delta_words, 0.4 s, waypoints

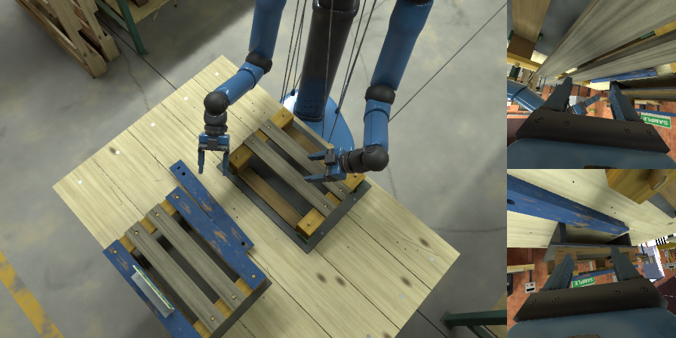R -135 1179 493, -7 62 -78, 100 0 -9, 69. L 188 1164 495, -74 65 14, -19 -1 -98, 69. Base. Camera 1328, 0 92 39, 100 0 0

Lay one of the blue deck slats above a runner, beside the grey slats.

R right 2 up 1 tipaway 0 L right 2 tipaway 0 B506471535
